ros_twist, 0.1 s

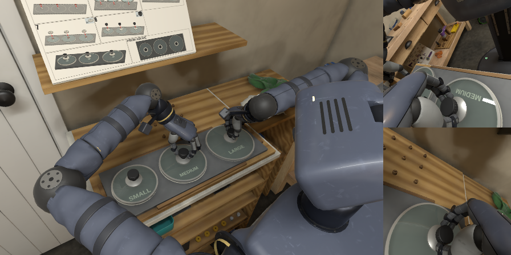R 434 -177 82, 1 0 -100, 94 -34 1, 27, tips 15 26 124, 24 67 125, 7 67 125, -10 43 56, -22 42 51. L 440 23 83, 0 0 -100, 67 74 0, 26, tips 16 -26 125, 24 -67 125, 7 -68 125, -10 -42 56, -22 -41 51. Base. Camera 11 306 671, 59 -43 -68, -54 -84 5

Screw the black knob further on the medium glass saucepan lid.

right_twist: {linear: {x: 0.006, y: 0.002, z: 0.002}, angular: {x: 0.05, y: 0.04, z: 1.14}}
right_gripper: {position: 0.029}
right_thumb: {thumb_x: 0.007, thumb_y: -0.017, thumb_z: -0.007}
right_index: {index_x: 0.001, index_y: 0.018, index_z: -0.011}
right_middle: {middle_x: 0.000, middle_y: 0.009, middle_z: 0.000}
right_ring: {ring_x: 0.000, ring_y: 0.000, ring_z: 0.000}
right_little: {little_x: 0.000, little_y: 0.000, little_z: 0.000}
left_twist: {linear: {x: 0.004, y: -0.002, z: 0.007}, angular: {x: 0.03, y: -0.05, z: 1.22}}
left_gripper: {position: 0.029}
left_thumb: {thumb_x: 0.000, thumb_y: 0.000, thumb_z: 0.000}
left_index: {index_x: 0.001, index_y: -0.011, index_z: 0.001}
left_middle: {middle_x: 0.010, middle_y: -0.020, middle_z: 0.000}
left_ring: {ring_x: 0.000, ring_y: 0.000, ring_z: 0.000}
left_little: {little_x: 0.000, little_y: 0.000, little_z: 0.000}
cmd_vel: {linear: {x: 0.000, y: 0.000}, angular: {z: 0.00}}
